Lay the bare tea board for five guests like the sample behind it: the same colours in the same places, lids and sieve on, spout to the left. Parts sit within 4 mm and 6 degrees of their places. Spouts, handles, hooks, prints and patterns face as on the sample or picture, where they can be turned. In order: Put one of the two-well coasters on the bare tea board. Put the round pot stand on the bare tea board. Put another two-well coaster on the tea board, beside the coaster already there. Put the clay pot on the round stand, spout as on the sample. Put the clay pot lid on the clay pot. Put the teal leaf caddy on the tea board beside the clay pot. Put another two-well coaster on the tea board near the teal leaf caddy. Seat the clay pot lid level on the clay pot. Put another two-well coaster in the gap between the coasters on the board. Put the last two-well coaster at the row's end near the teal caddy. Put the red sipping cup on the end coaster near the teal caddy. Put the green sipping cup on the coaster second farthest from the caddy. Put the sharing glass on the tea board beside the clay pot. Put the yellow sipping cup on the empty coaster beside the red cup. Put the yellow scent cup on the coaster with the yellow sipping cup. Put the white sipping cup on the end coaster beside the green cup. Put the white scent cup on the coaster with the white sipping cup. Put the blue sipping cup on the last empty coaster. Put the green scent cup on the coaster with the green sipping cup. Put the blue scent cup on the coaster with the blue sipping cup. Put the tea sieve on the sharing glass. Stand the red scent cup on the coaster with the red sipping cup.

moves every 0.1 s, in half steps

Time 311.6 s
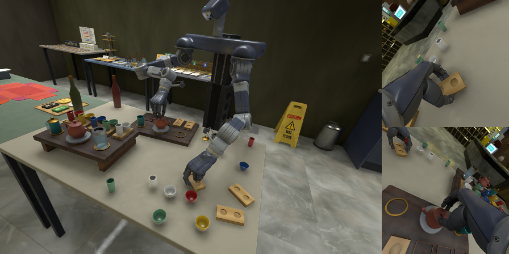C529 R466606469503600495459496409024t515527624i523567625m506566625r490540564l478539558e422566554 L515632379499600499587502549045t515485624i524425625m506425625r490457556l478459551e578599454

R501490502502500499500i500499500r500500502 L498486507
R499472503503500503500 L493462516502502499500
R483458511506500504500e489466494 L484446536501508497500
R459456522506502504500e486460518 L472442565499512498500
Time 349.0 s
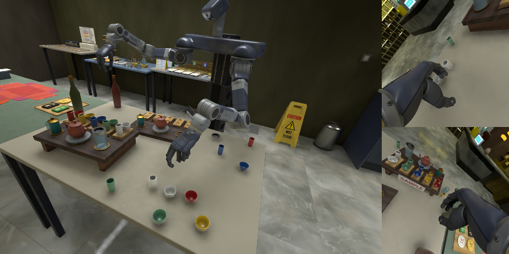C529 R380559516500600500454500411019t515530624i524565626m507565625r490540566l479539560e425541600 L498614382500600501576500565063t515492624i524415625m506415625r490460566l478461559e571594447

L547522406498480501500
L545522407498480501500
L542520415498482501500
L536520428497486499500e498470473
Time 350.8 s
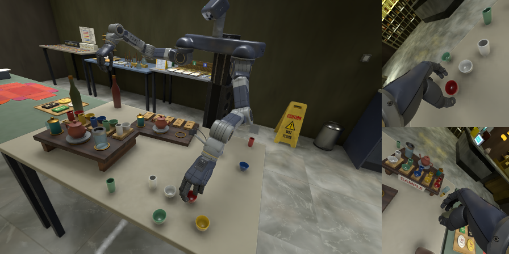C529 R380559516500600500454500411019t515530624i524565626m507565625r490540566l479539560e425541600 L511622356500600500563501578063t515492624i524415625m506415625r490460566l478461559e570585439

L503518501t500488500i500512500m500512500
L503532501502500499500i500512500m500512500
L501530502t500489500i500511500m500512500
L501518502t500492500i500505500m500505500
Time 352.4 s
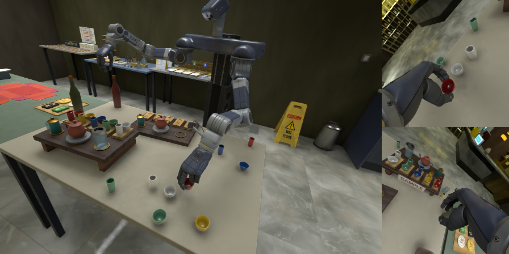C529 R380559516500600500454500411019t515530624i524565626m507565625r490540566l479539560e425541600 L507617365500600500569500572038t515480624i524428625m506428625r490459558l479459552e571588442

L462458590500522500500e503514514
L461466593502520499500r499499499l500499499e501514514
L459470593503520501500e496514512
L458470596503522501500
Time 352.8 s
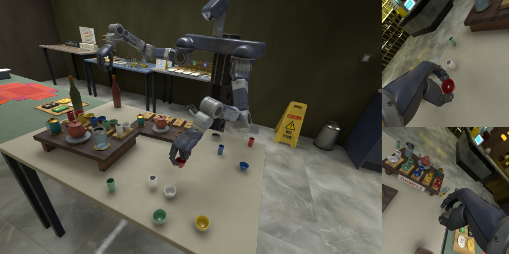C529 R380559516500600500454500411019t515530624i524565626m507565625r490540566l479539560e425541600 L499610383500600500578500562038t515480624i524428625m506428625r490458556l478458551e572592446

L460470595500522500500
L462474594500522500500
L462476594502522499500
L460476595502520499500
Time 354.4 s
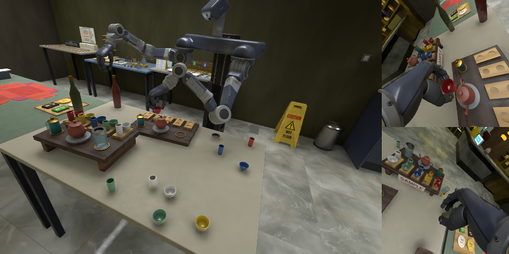C529 R380559516500600500454500411019t515530624i524565626m507565625r490540566l479539560e425540600 L462593467501600500600499502038t515480624i524428625m506428625r490458556l478458551e544590451

L463496596501520502500
L462502594501520502500
L460508595501522502500
L462518594500522500500
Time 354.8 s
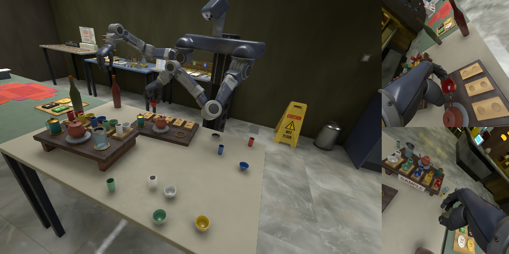C529 R380559516500600500454500411019t515530624i524565626m507565625r490540566l479539560e425540600 L451593492500600500599500484038t515480624i524428625m506428625r490458556l478458551e533586456

L463526592500520500500
L466542584501520502500
L471556574501520502500
L480566553501518502500e495512521
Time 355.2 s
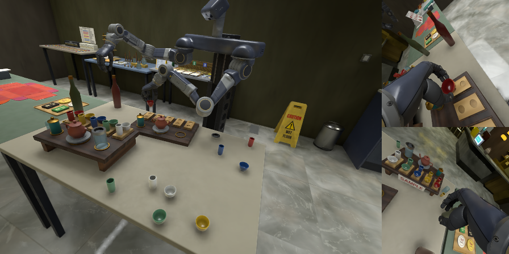C529 R380559516500600500454500411019t515530624i524565626m507565625r490540566l479539560e425540600 L443603510501600500595499468038t515480624i524428625m506428625r490458556l478458551e526586464

L489568532501516502500
L496558517501512502500
L500544506
L503522501501502502500
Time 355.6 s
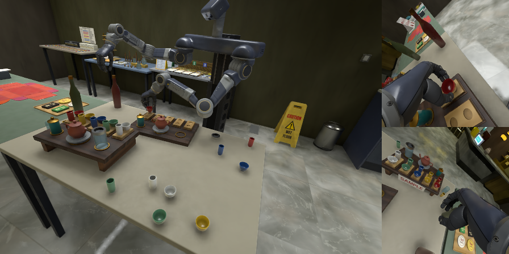C529 R380559516500600500454500411019t515530624i524565626m507565625r490540566l479539560e425540600 L441615515500600500592500460038t515480624i524428625m506428625r490458556l478458551e527589467

hold
L502498499
hold
hold
L501498497501500502500
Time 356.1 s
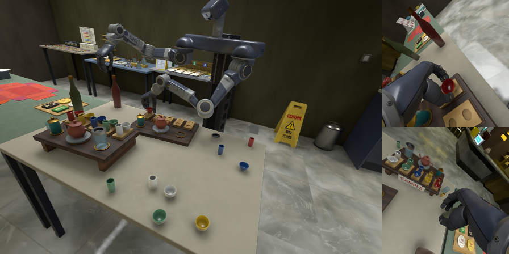C529 R380559516500600500454500411019t515530624i524565626m507565625r490540566l479539560e425540600 L440617515500600500591500460038t515480624i524428625m506428625r490458556l478458551e528590467

L500500496
L501500497501500502500
hold
L503504501
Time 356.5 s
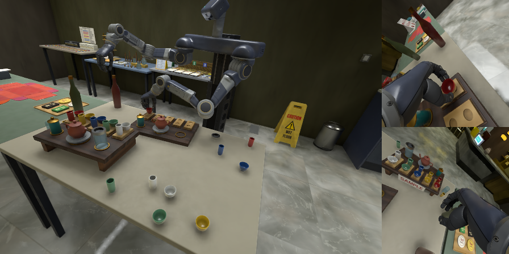C529 R380559516500600500454500411019t515530624i524565626m507565625r490540566l479539560e425540600 L440617515499600501591501460038t515480624i524428625m506428625r490458556l478458551e529590466

L504508500
L504510500
L503508501
L503504501
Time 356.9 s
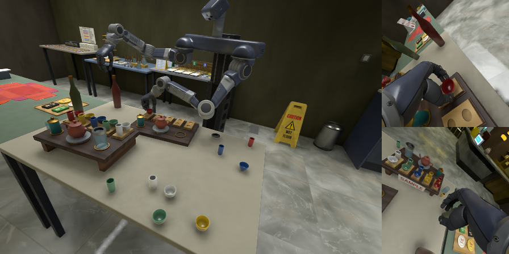C529 R380559516500600500454500411019t515530624i524565626m507565625r490540566l479539560e425540600 L440619515499600501591502460038t515480624i523428625m506428625r490458556l478458551e529591467

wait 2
Lt500493499i500504499m500503499
Lt501500500i500501500m500501500
Lt500501500i500498500m500499500
Lt500502500i500497500m500497500
Lt500503500i500496500m500496500
Lt500506500i500494500m500493500r500501502l500501501
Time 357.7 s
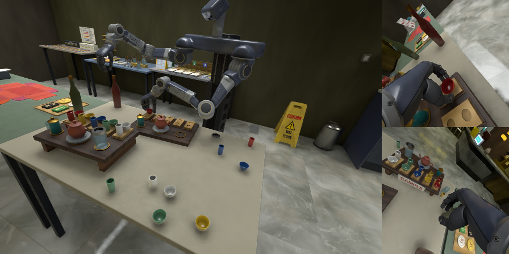C529 R380559516500600500454500411019t515530624i524565626m507565625r490540566l479539560e425541600 L440619515499600501591501460044t515483624i524425625m506425625r490458556l478458551e529591467

Lt500504500i500495500l500500503
Lr500501506l500501503
Lr500501504l501502506
Li500499500
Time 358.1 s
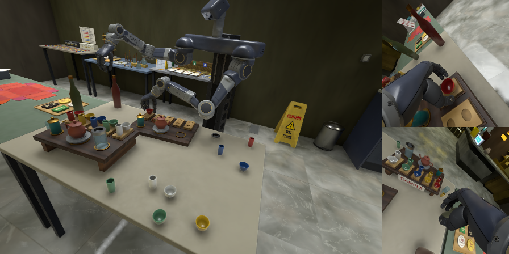C529 R380559516500600500454500411019t515530624i524565626m507565625r490540566l479539560e425540600 L440619515499600501591501460053t515487624i524420625m506420625r490460561l478460555e529591467

L502490499r500500502l500500503
L502472499r500500502l500500502
L503456501499500498500r500500502
L503446501r500500502
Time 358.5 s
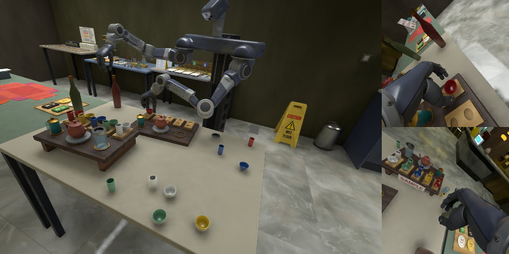C529 R380559516500600500454500411019t515530624i524565626m507565625r490540566l479539560e425540600 L440615515499600501591501460053t515487624i524420625m506420625r490460563l478460559e527589466

L501444502499500498500r500500502
L503450501
L502466499
L503484501
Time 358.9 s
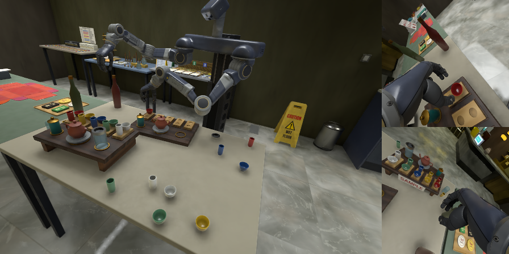C529 R380559516500600500454500411019t515530624i524565626m507565625r490540566l479539560e425540600 L440604515500600500592500460053t515487624i524419625m506419625r490460566l478461559e523585466

L503496501
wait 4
L504500499
hold
hold
hold
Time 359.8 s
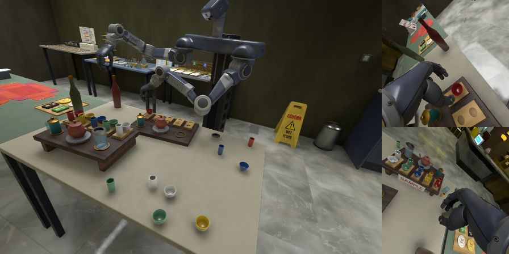C529 R380559516500600500454500411019t515530624i524565626m507565625r490540566l479539560e425540600 L440604515500600500592500460053t515487624i524419625m506419625r490460566l478461559e523585465

R503494501e500490500 L504494500e499490496
R503482501e500478500 L504480500e499478496
R504464500e499466498 L502464499e497464499
R504452500e499458496 L502454499e496456500
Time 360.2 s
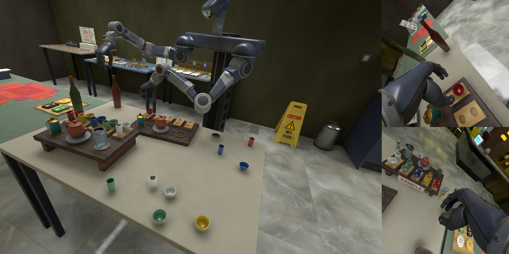C529 R379555516500600500454500411019t515530624i524565626m507565625r490540566l479539560e425536601 L440599515500600500592500460053t515487624i524419625m506419625r490460566l478461559e523580465

R504448500e498456494 L503450501e496454500
R504452500e499458496 L504452500e498456501
R504456500e499458496 L504456500e498458501
R504462500e499462498 L503464501e500462500
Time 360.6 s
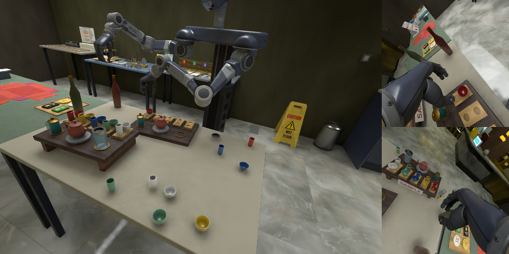C529 R380544516500600500454500411019t515530624i524565626m507565625r490540566l479539560e425526600 L440589515500600500592500460053t515487624i524419625m506419625r490460566l478461559e523570465

R503476501e500470500 L503476501e503468503
hold
hold
L502500499
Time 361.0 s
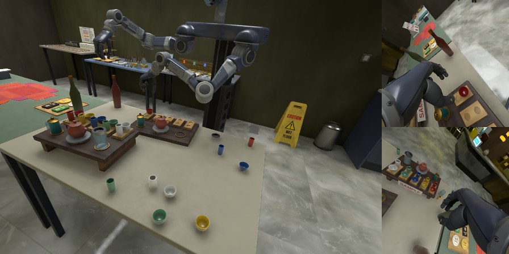C529 R380542516500600500454500411019t515530624i524565626m507565625r490540566l479539560e426522601 L440586515501600500591500460053t515487624i524419625m506419625r490460566l478461559e523567465

hold
hold
R504496500 B502499500
B510497500
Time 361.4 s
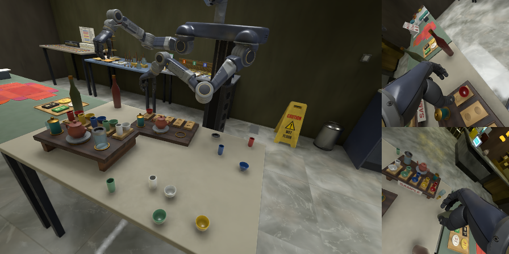C529 R379542516500600500454500411019t515530624i524565626m507565625r490540566l479539560e425522601 L440586515500600500592500460053t515487624i524419625m506419625r490460566l478461559e523567465

B521494500
B532491500
B540489501
B546487501
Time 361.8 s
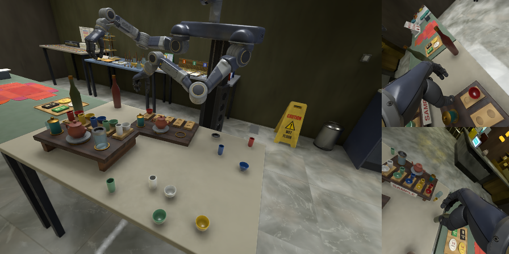C529 R371541510500600500454500411019t515530624i524565626m507565625r490540566l479539560e414522593 L432586509500600500592500460053t515487624i524419625m506419625r490460566l478461559e512566457

B549486501
B549486501
B546487501
B541488500
